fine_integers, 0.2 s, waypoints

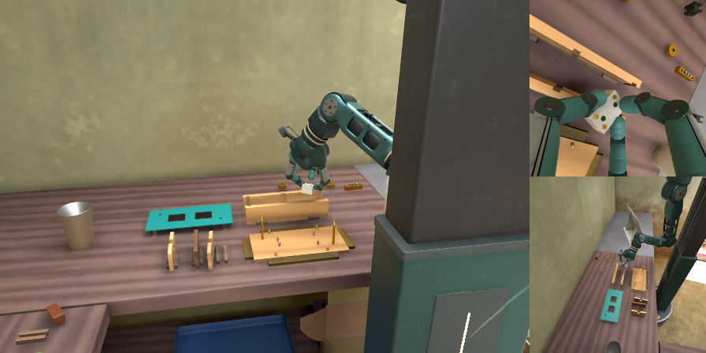R 338 126 102, 46 -14 -88, 0 -99 16, 21, tips 0 -23 152, 10 6 148, -20 11 152. Base. Camera -621 358 534, 91 -11 -39, -13 -99 -3
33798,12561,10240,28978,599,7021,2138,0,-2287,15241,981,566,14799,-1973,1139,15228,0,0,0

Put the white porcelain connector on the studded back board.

26865,18740,10239,29334,3583,8273,701,0,-1479,14935,972,519,14783,-903,456,14726,11,0,2
